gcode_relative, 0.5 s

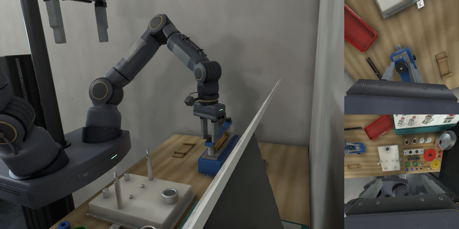R 360 -182 478, 0 0 -100, 0 -100 0, 110. L 497 193 134, 0 0 -100, -87 49 0, 39. Base. Camera 765 -595 445, -44 86 -26, 90 44 -7

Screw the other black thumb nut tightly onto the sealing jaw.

T1 G91 G1 X0.2 Y0.4 Z0.0
T2 G91 G1 X0.2 Y-0.8 Z-0.3 A0.0 B0.2 C22.8 S39.0
